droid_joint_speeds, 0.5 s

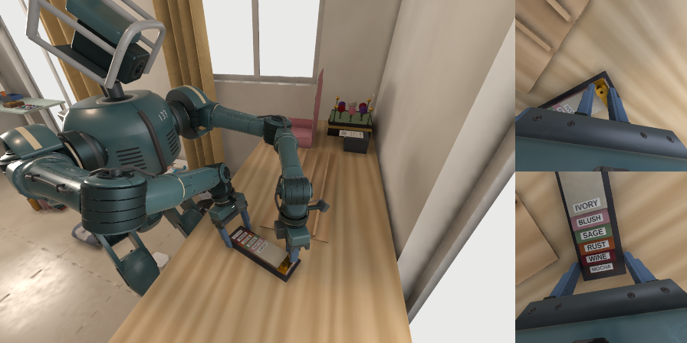R joints 97 -2 -113 107 -107 72 -64, 358 64 17, 29 -1 -96, -5 -100 -1, 79. L joints 82 19 -89 74 -97 87 100, 535 75 43, 1 0 -100, 70 -71 1, 24. Torso joints 333. Base. Camera 699 -300 563, -49 68 -54, 82 57 -3

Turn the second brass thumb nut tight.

[0.00, 0.00, 0.00, 0.00, 0.00, 0.00, 0.00, 0.33, 0.00, 0.00, 0.00, 0.01, -0.01, 0.00, 0.04, 0.89, 0.000, 0.000, 0.000, 0.000]
